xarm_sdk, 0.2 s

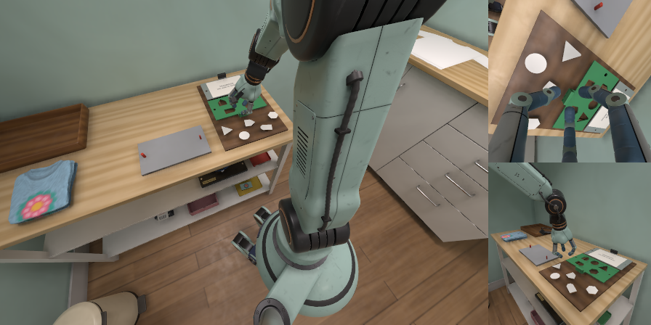R 397 -232 137, 34 3 -94, 87 -38 31, 33, tips 0 -25 147, 21 12 146, -21 12 146. Base. Camera 22 160 592, 35 -38 -86, -74 -67 0
arm.set_servo_cartesian([396.5, -232.1, 136.5, 162.0, -9.3, 69.2])
arm.set_gripper_position(199)
arm.move_thumb(0.0, -24.6, 146.9)
arm.move_index(21.3, 12.3, 146.4)
arm.move_middle(-21.3, 12.5, 146.4)
base.move(0.0, 0.0, 0.0)

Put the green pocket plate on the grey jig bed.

arm.set_servo_cartesian([406.9, -262.2, 131.7, 158.1, -4.6, 67.6])
arm.set_gripper_position(202)
arm.move_index(21.8, 12.5, 146.5)
arm.move_middle(-21.8, 12.6, 146.5)
